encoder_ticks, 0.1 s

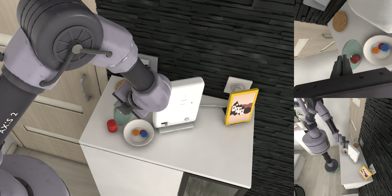R joints 40 42 112 39 56 -83, 442 -139 1271, 31 52 -79, -18 -79 -59, 4. Torso joints 512. Camera -47 -372 1988, 59 17 -79, 27 -96 0
2501,2524,3320,2495,2685,1103,4,512

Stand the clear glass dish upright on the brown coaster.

2423,2498,3317,2448,2593,1221,0,512
